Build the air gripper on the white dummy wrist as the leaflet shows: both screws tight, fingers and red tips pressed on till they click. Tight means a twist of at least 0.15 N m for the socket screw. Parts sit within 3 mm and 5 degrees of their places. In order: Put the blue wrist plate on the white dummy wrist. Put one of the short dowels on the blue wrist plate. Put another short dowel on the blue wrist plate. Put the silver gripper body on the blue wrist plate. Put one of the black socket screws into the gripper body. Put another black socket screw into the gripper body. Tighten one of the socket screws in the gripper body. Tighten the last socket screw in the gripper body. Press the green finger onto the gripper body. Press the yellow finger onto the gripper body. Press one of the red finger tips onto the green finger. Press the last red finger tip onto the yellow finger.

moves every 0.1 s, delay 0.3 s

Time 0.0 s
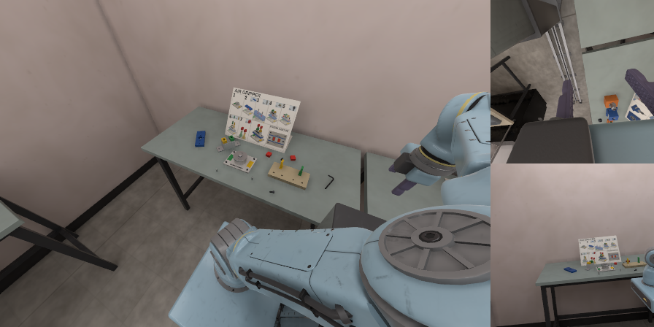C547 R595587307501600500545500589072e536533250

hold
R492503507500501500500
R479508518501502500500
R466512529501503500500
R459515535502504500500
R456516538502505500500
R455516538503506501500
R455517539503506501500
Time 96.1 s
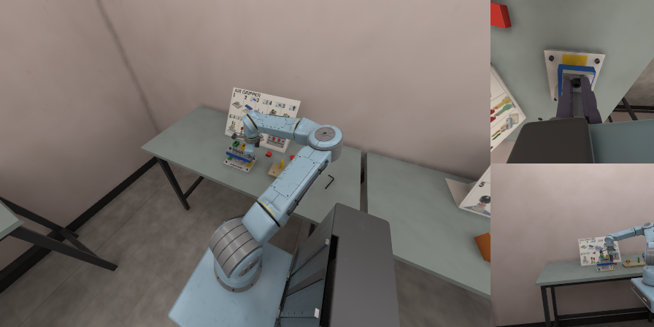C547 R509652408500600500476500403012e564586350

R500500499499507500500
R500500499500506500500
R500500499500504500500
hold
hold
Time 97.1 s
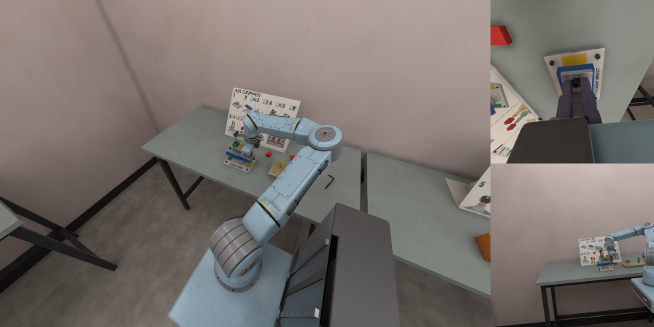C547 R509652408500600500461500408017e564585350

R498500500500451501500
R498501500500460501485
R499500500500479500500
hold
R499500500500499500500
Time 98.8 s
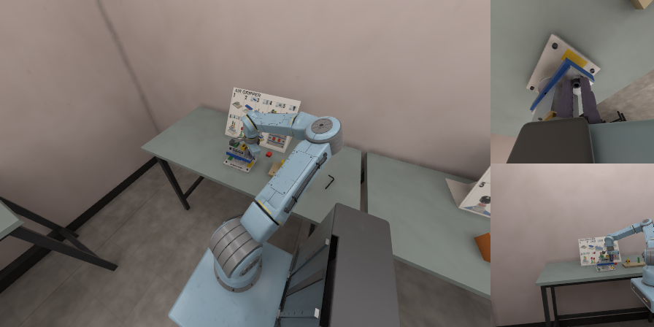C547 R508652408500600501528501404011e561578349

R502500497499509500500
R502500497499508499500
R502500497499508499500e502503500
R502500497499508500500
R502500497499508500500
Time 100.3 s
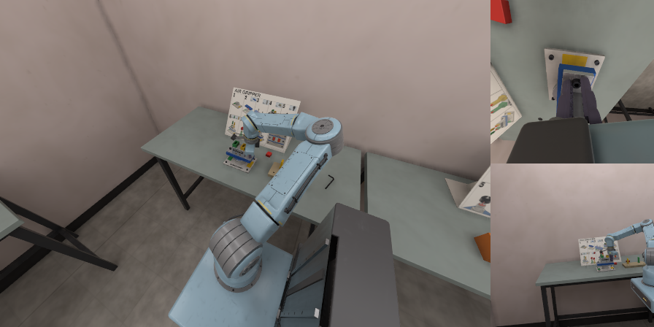C547 R509652408500600501485501401012e561579349

R501500497499507500500
R501500497499505500500
hold
hold
R500500499499501500510
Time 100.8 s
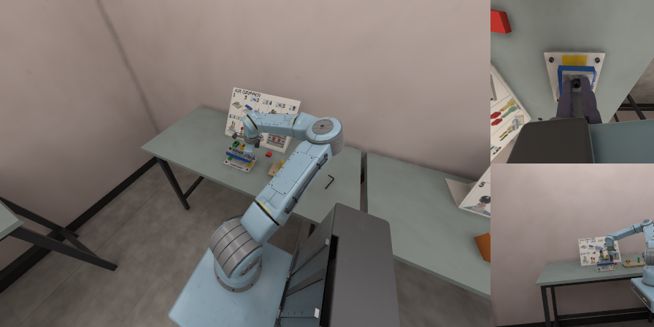C547 R509652408500600501475501403012e561579349

R500500501499501500503
hold
hold
hold
hold
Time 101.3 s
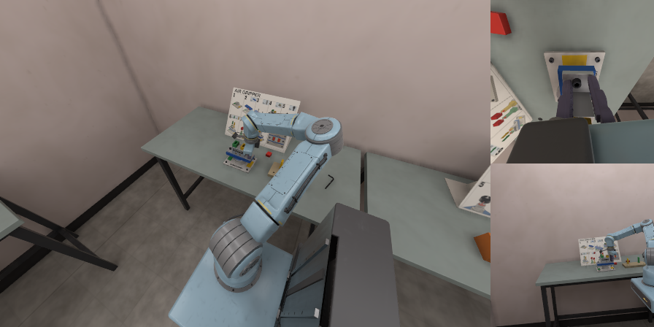C547 R509652408500600501474500403022e561579350

hold
hold
hold
hold
R501498501
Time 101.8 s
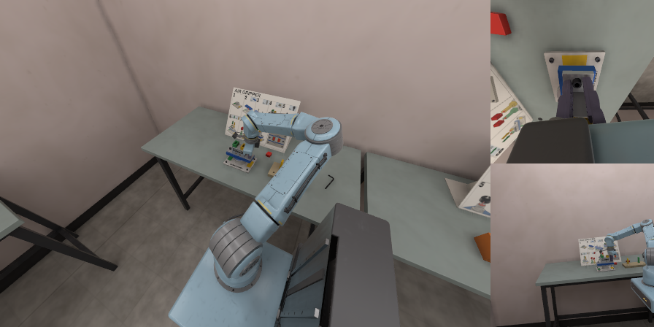C547 R509652408500600500473500404015e561579350

R501496502
R500489501
R500482500
R500475500
R502471500500499500500
R511474497500494500500
R522480493500487500500
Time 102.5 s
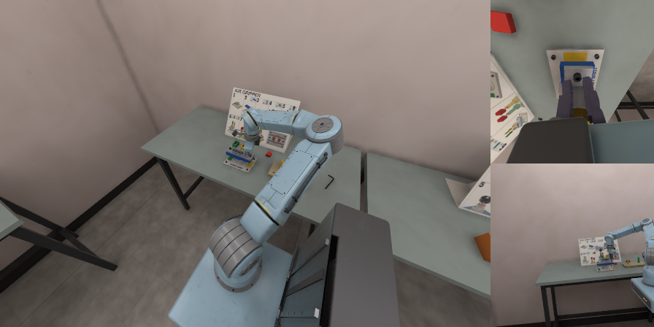C547 R509646408500600500474500404015e560574348

R537491488500478500500e519496474
R544501486500473500500e522500472
R531504490499482500500e508492481
Re491480492
R499500500500499500500e482475498
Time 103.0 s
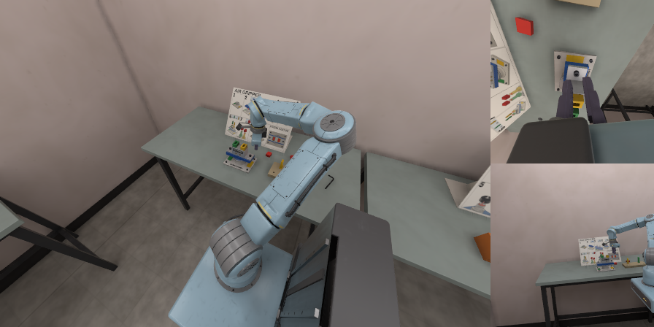C547 R521636405500600500498500400015e566569336

Re480475498
Re480477499
Re479478500
R500500500e478479500
Re478481500
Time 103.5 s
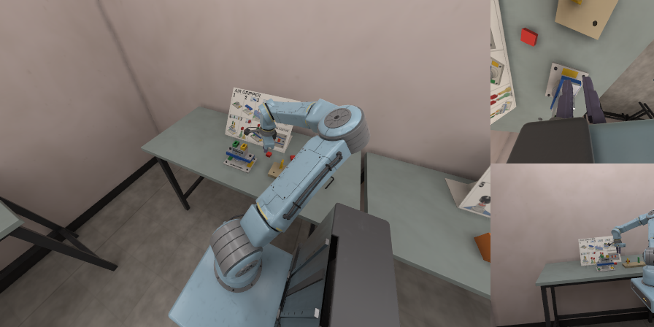C547 R526637403500600500509500400015e558557334

Re478483501
R504500499500498500513e481486500
R520502494500486500500e499494492
R537503488500473500500
R545505485500468500500
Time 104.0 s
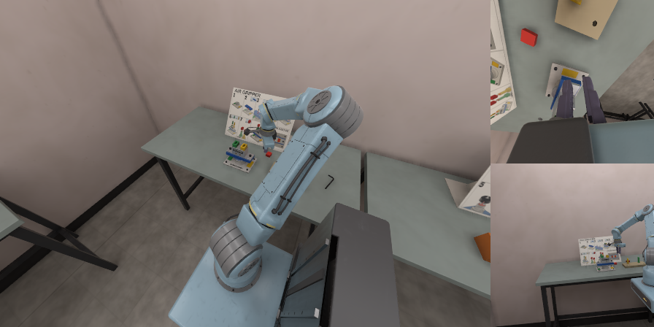C547 R526637403500600500510500400015e547548334

R545505485500466500500
R546505485500466500500
R548505485500467500500
R548505485500469500500
R546506486501473500500e513505484
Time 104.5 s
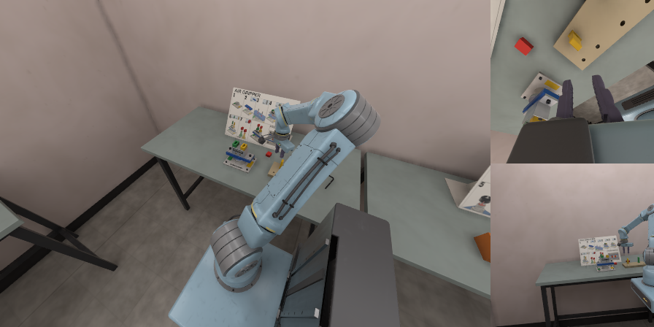C547 R547639396500600500558500418028e559551323

R537510488501481500500e504500492
R525512492500488500500e501500499
R512512496500494500500e501503502
R504510499e502503502
R500506499e501502502
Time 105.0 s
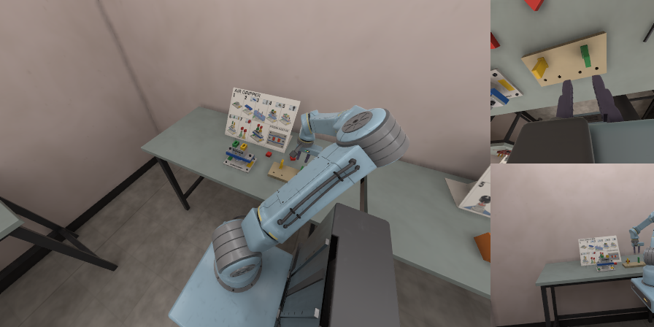C547 R570643389500600500589500454028e566554317

Re500501501
hold
R500500500
hold
hold
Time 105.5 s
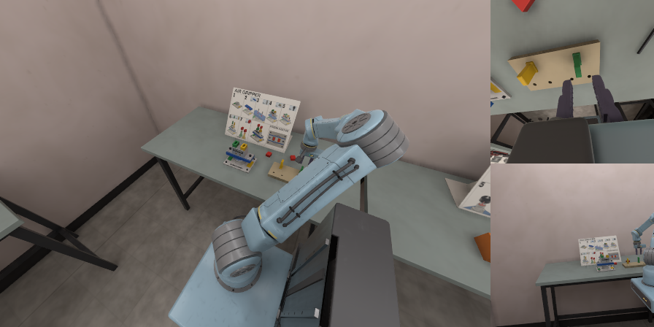C547 R572646388500600500590500457028e566555317

hold
R500512500500501500500
R501524500499502500500
R501529501e512518507
R501527500500501499500e515521504
R501521499e512516501
R502514499
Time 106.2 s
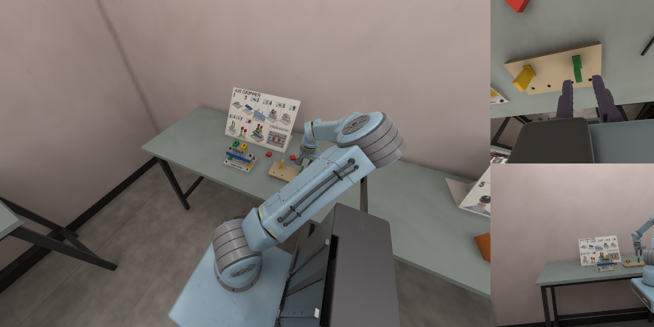C547 R572653388500600499589500455028e569560320

R501507499
R501503499
hold
R501500500500500500472
hold
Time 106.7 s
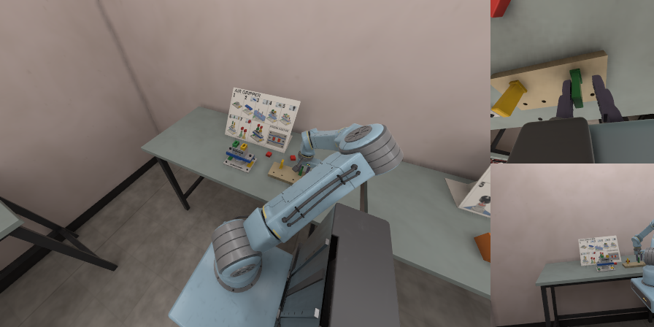C547 R573662388501600500589499455028e573565320

hold
hold
hold
hold
hold
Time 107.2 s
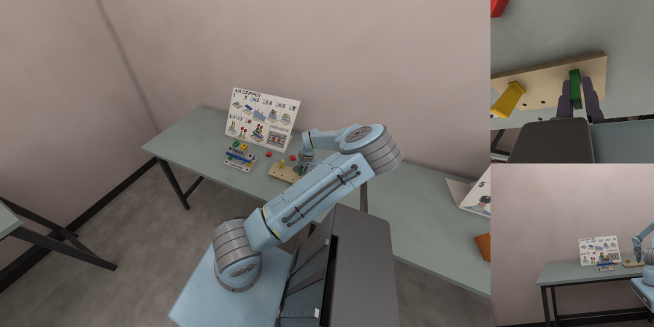C547 R573662388501600500589499455009e573565320

hold
R500490500e494491499
R498479501e490484497
R492468503e486480496
R483465506
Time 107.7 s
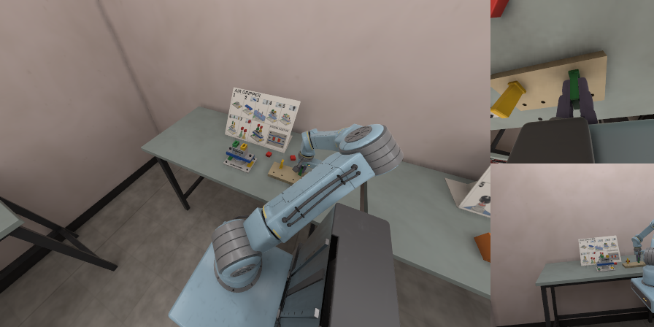C547 R573662388500600500589499455009e572564320

R465470512
R449477518
R443482520
R443483519
R443482520
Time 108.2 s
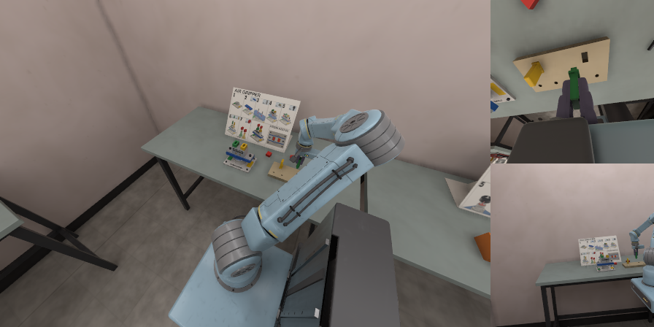C547 R562645392501600500589499454009e562554322

R443482520
R444482520
R443482520499501500500
R442482520
R443483520500500500500
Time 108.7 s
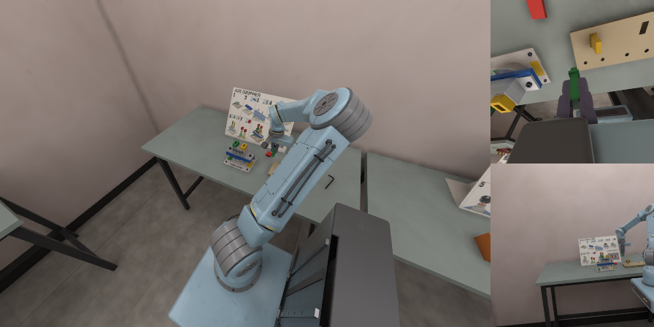C547 R531636402501600500589499454009e549549333

R445483520
R447484519
R457491515
R469499511
R484506506
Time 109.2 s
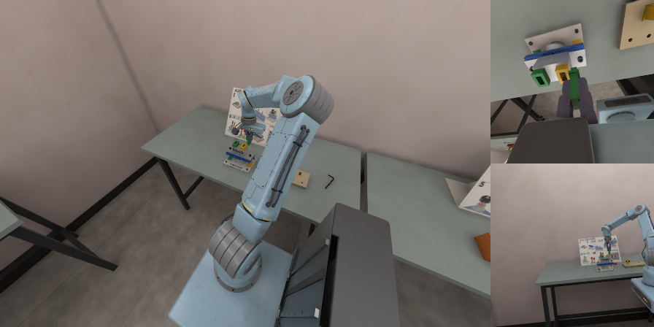C547 R500626413501600499589499454009e532548346

R495509502
R501506500
R501503500
hold
hold
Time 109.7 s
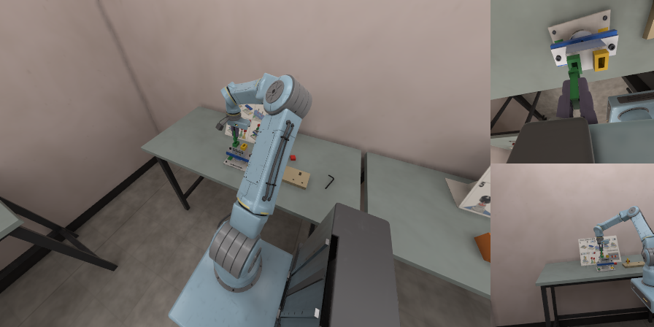C547 R488627417500600499589499454009e528551351

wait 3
R500501500
R499503499501502500500
R499505499
R500505499
R500506500
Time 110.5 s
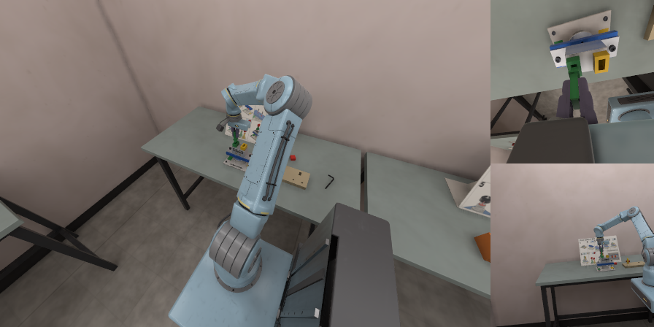C547 R488628417500600500588500453009e528551351

R500505500
R500506500
R500508500
R500510500
R499506500
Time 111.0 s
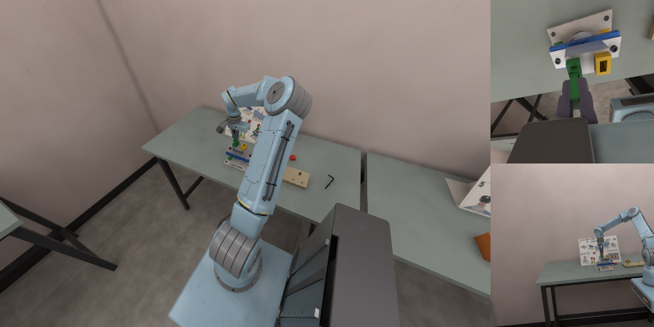C547 R488630417500600501588500452009e528551352

R500505499
R500505500
R500507500
R500510500
R500510500
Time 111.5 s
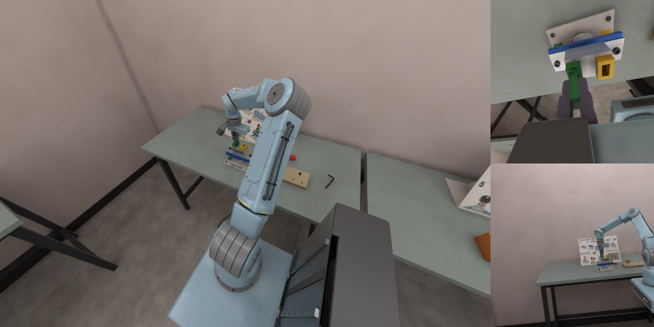C547 R488633417500600501588500452009e529553353

hold
hold
R500505499
R499500499
R499499499
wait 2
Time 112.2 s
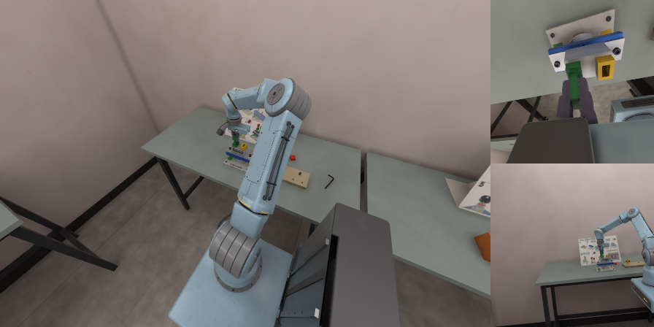C547 R488633417500600500588500452009e529553353

hold
hold
R500499500500500500510
hold
hold
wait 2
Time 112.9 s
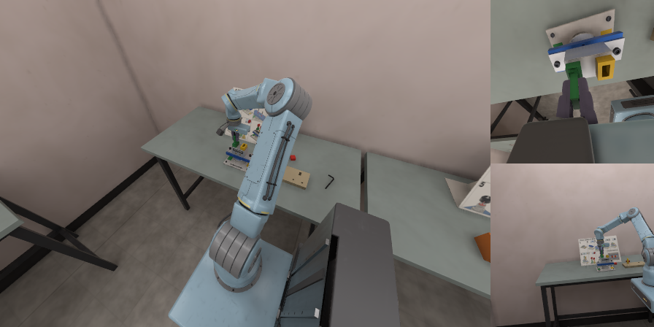C547 R488633417500600501588500453013e529553353

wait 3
R501500500
hold
hold
R500499501
R499497501
R499490501
R499482500
R500473500
R504469499e495485488
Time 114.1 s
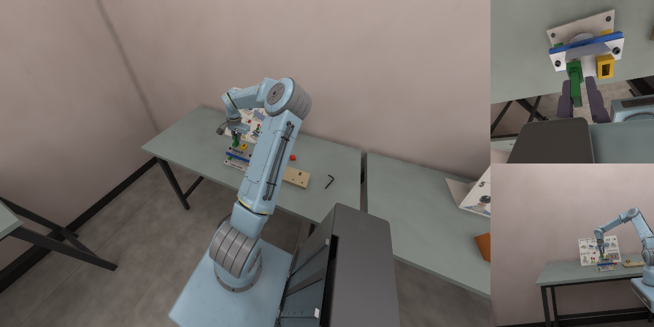C547 R488631417500600500588500452019e528552352

R521482494e506487484
R540501488500499500500e520494481
R552515485e529499480
R553519484500498500509e530501481
R554521484e530503481
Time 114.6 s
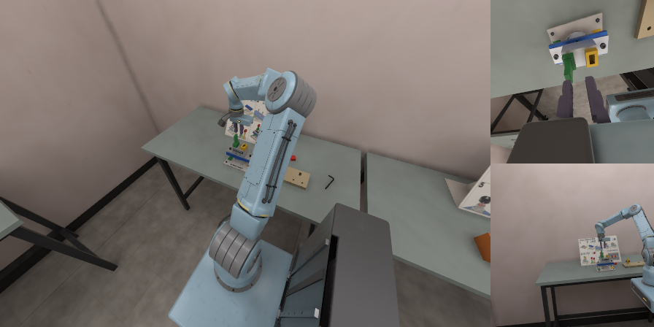C547 R497621415500600501588500453019e531546345

R553521484500499500500e528505482
R553521484499498500500e528507483
R553521484e527508483
R551520485500499500500e525508484
R548520486
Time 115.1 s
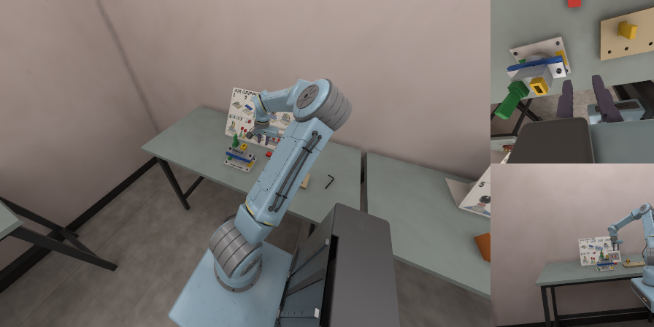C547 R526632406500600500590500456028e547549335

R536519489500499500500
R524519492
R511515496
R503511499
R500506500
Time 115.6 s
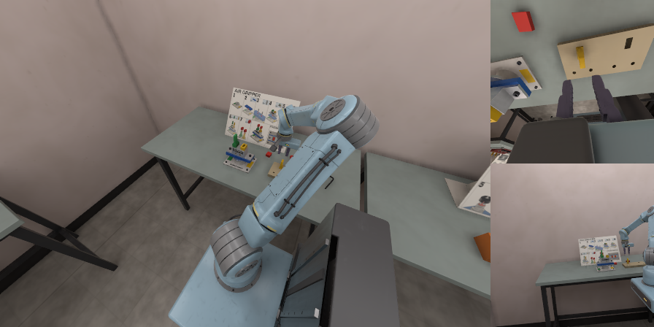C547 R548643399500600500590500457028e559554329

R500503500
hold
R500500501
hold
hold
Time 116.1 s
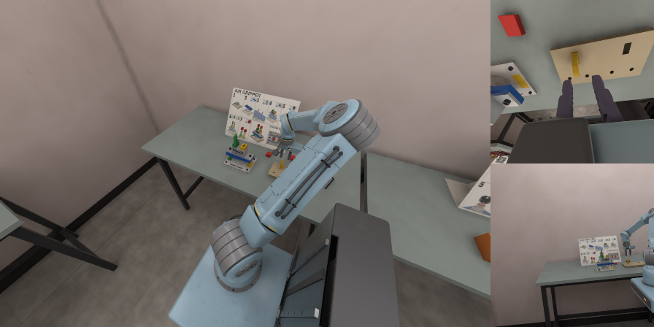C547 R549647399500600500590500457028e560556329

hold
hold
hold
R499500500
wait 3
R500512501500501500500
R500524501500502500500
R500529501500502500500
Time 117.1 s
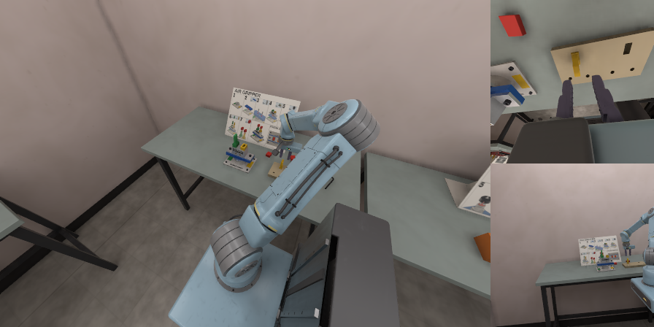C547 R549647399500600500590500457028e560556329

R500527500
R500522500
R501516500
R502508499
hold
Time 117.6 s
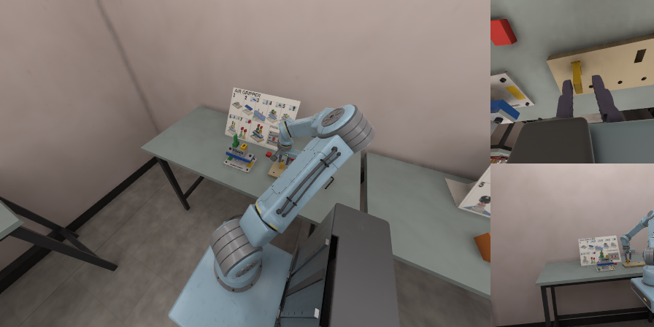C547 R549659400500600500589500455028e562563334

hold
R500499500500501500472
hold
R500500500500500500500
hold
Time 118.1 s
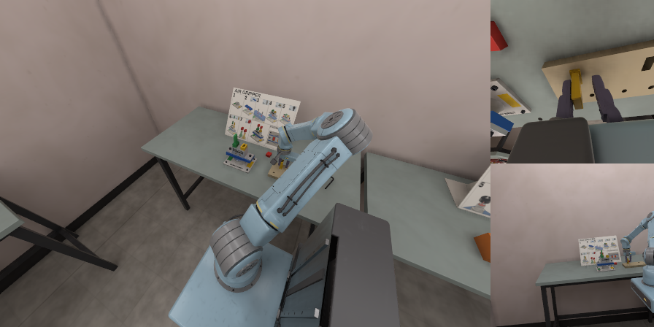C547 R549662400500600500589500455028e563564335

R500500500
hold
hold
hold
R500491500
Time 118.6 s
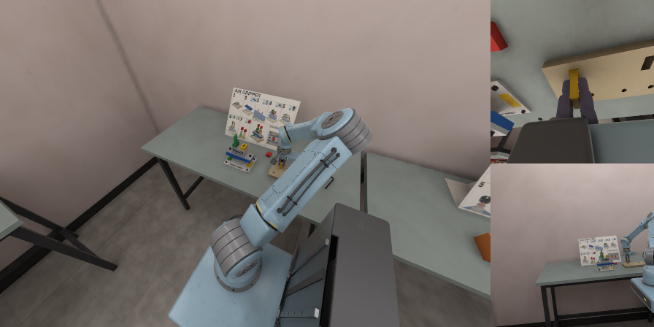C547 R549662399500600500589500455009e563564335

R499480500
R496469501
R489464503
R473465507
R457471510500501500500
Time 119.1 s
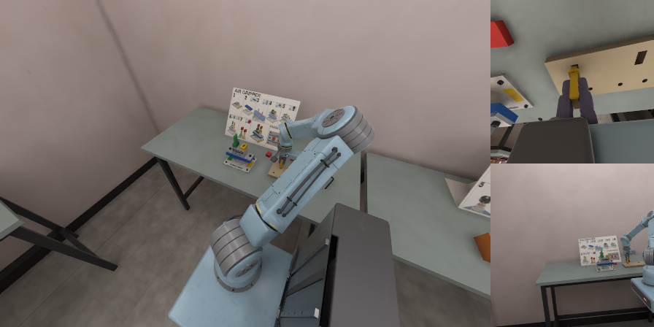C547 R549654400500600500589500455009e561559332

R449473512
R448473512500501500500
R449473511
R450474511500501500500
R451474512
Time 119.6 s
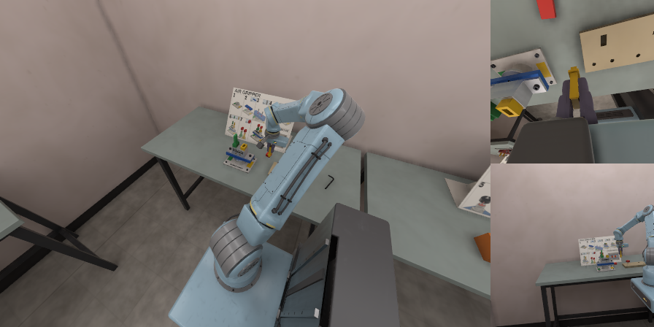C547 R527637405501600500589500454009e549550335

R454477511501501500500
R464487508
R475496506
R487504504
R496507501
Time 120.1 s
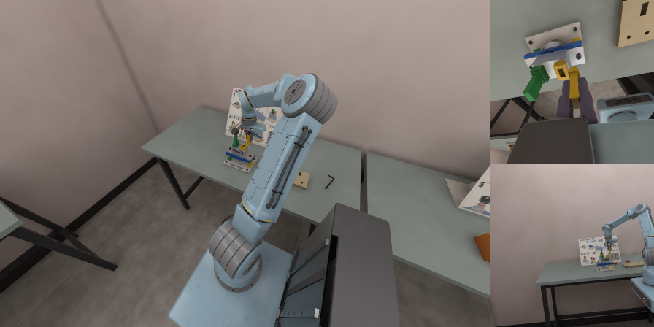C547 R502625410501600501588500452009e536546341

R500506499
R501503500
hold
hold
R500500500
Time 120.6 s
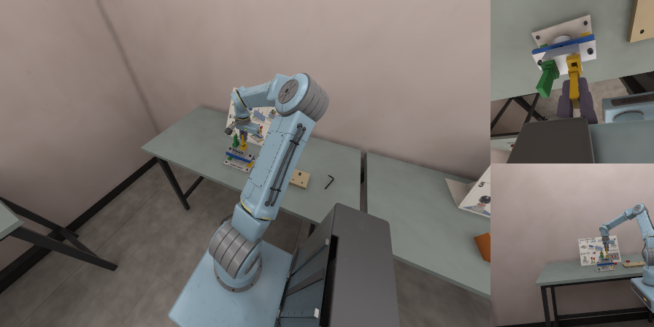C547 R499628411500600501588500452009e534547344

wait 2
R500502500
R500504500
R500505500
R500505500
R500505500
R500505500
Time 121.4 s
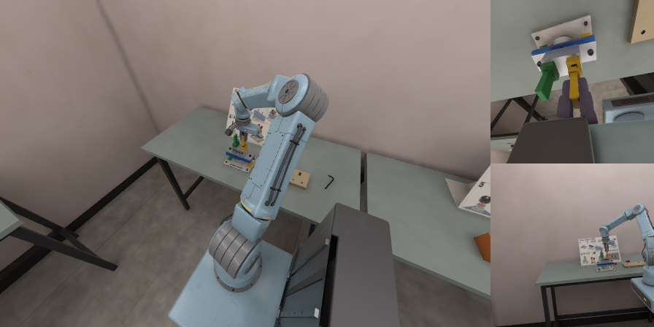C547 R499629411500600501588500452009e535548344

R500505500
R500505500
R500506500
R500506499
R500505499
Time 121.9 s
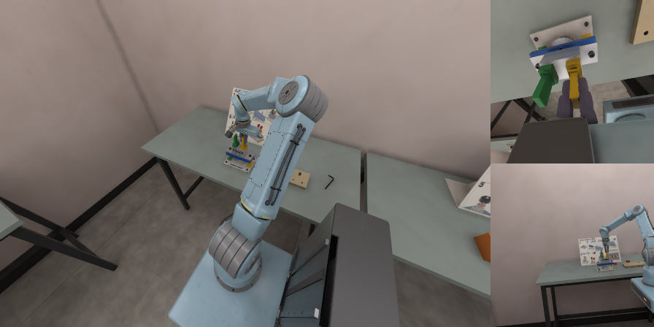C547 R499632411500600501588500452009e535549345

R500505500
R500508500
R500510500499500501500
R500510500
hold
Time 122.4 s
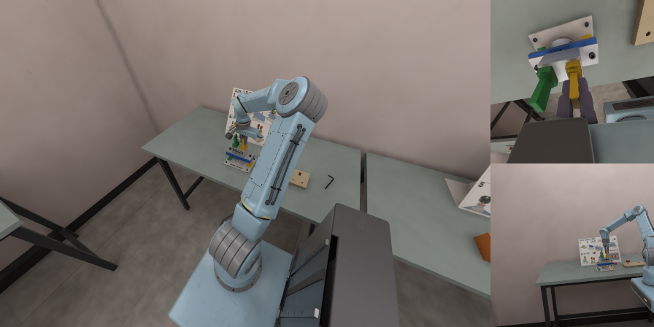C547 R499633412501600502588500452009e535550346

hold
R499504499
R499500499
R499499499
hold
hold
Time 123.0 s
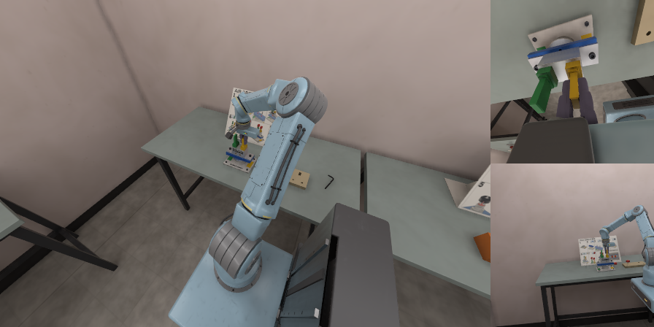C547 R499633411500600501588500452009e535550346

hold
hold
R500499500500499500510
hold
hold
hold
